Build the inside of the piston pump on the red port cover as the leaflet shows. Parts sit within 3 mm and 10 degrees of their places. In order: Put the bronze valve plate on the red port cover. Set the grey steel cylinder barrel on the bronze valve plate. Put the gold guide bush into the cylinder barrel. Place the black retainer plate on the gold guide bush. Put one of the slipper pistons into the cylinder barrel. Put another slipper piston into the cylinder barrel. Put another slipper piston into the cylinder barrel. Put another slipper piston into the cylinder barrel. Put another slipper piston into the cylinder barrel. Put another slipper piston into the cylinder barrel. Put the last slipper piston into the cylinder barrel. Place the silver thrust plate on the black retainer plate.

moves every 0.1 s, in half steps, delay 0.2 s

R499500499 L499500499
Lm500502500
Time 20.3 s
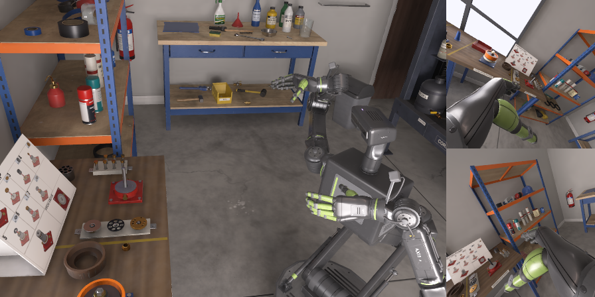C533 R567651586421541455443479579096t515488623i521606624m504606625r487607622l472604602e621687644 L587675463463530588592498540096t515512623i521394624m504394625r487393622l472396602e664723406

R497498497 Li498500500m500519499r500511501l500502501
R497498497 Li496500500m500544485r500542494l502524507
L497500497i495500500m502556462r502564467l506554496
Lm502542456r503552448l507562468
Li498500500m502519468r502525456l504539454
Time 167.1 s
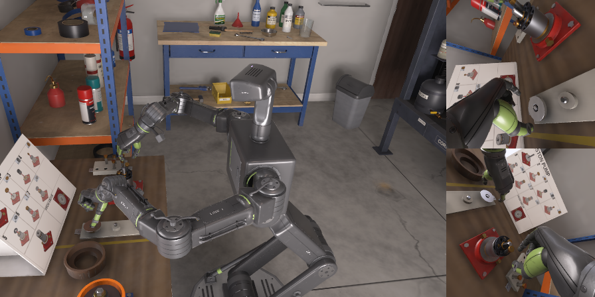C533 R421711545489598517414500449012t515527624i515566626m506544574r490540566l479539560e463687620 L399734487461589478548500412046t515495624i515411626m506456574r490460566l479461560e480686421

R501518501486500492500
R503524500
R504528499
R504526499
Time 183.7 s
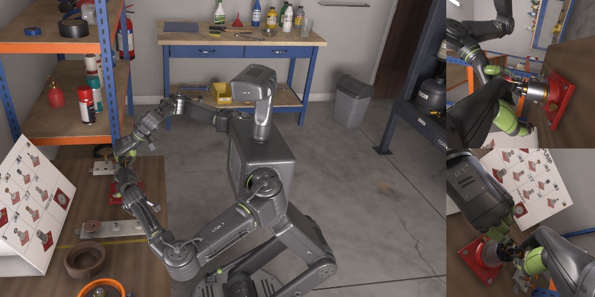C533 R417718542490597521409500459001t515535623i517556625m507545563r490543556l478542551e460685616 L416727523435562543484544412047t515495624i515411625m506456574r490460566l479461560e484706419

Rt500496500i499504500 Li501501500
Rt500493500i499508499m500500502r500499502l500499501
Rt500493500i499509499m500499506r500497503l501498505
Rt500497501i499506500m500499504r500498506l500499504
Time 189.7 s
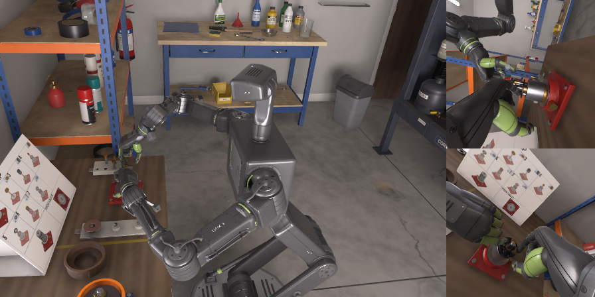C533 R422716543498600502402499482012t515528625i515566625m506544574r490541566l479539559e463686620 L416727523435562543484544412047t515495624i515411625m506456574r490460566l479461560e484706419

R503526503
R503524503
R504516501
hold
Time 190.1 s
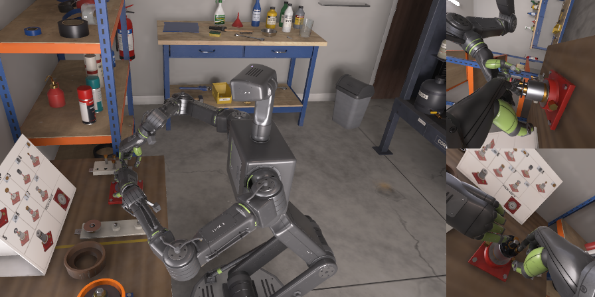C533 R422720543498600502402499482012t515528625i515566625m506544574r490541566l479539559e464688621 L416727523435562543484544412047t515495624i515411625m506456574r490460566l479461560e484706419

R503510500
hold
Ri499502501
hold
hold
Ri499503500
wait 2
R504510501
Ri499503501
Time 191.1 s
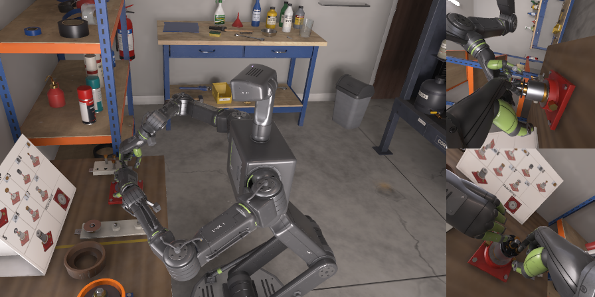C533 R422720543498600502402498482012t515528625i515566625m506544574r490541566l479539559e464688621 L416727523435562543484544412047t515495624i515411625m506456574r490460566l479461560e484706419

R504506501 L501492496
R503504503501498496500i499503501 L501486493
R501504501503496497500 L501488496
R501506501501496499500 L501492499
R500506503501496499500
R503506503501496499500
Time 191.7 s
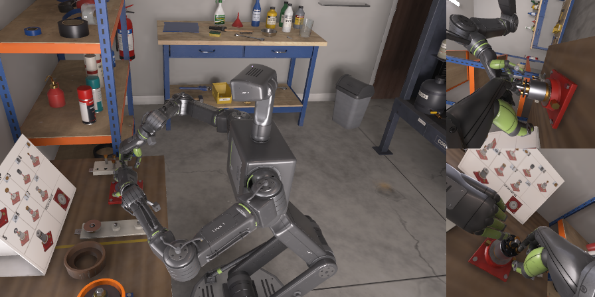C533 R422720543499600502402499481012t515528625i515566625m506544574r490541566l479539559e464688621 L416725522435562543484544412047t515495624i515411625m506456574r490460566l479461560e485705419

R501506501501496499500
R501506501500496497500
R501506501500496497500
R501506501501496499500
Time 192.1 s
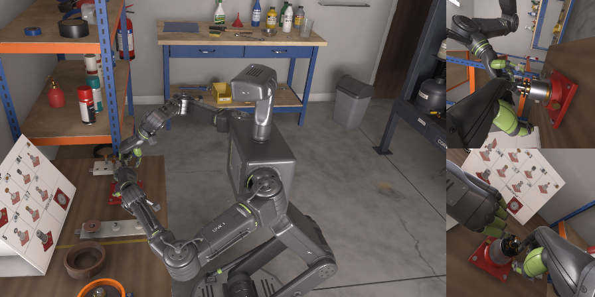C533 R422720543498600502403499478012t515528625i515566625m506544574r490541566l479539559e465688622 L416725522435562543484544412047t515495624i515411625m506456574r490460566l479461560e485705418

R501506501501496499500i500504501
R500506503501494499500
hold
R501506501501496499500
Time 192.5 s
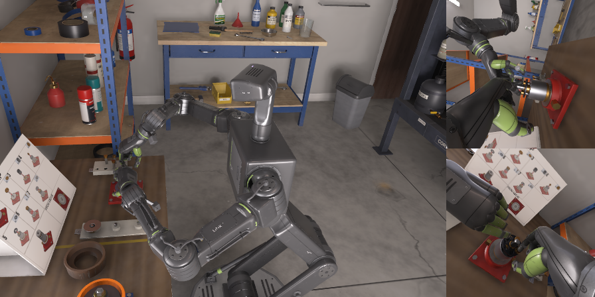C533 R421720544498600502403499474011t515528625i515565625m506544574r490541566l479539559e465688623 L416725522435562543484544412047t515495624i515411625m506456574r490460566l479461560e485705419

R501506501501496499500
R501506501501496499500
R501506501501496499500i499505500
R500506500500496497500
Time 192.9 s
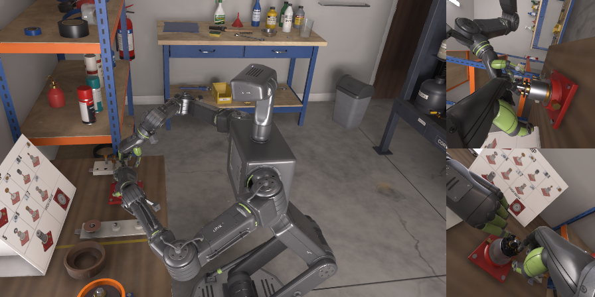C533 R421720544498600502404499471011t515528625i516565625m506544574r490541566l479539559e466688623 L416725522435562543484544412047t515495624i515411625m506456574r490460566l479461560e485705419

R500506500500494497500
R501504501501494499500i498506501
R501504501
R501504501501496499500
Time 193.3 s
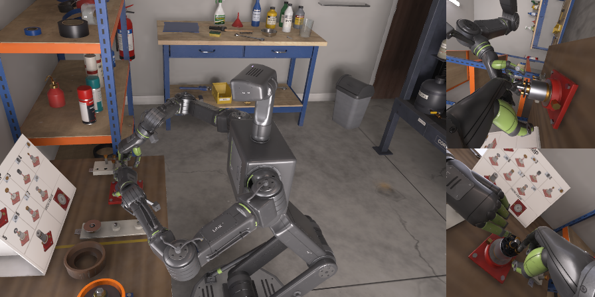C533 R421720544498600501405499468011t515528625i516565625m506544574r490541566l479539559e467689624 L416725522435562543484544412047t515495624i515411625m506456574r490460566l479461560e485705419

hold
hold
Ri499505502
hold
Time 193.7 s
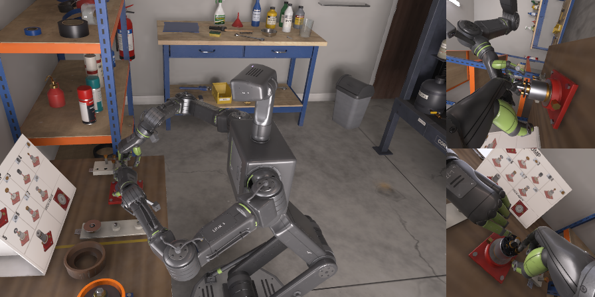C533 R421720544498600501406499466012t515528625i515566625m506544574r490541566l479539559e467689624 L416725522435562543484544412047t515495624i515411625m506456574r490460566l479461560e485705419

hold
hold
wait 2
R497480503t500499500i499507501 L501492496
R492460509503496500500i499507500 L501486490
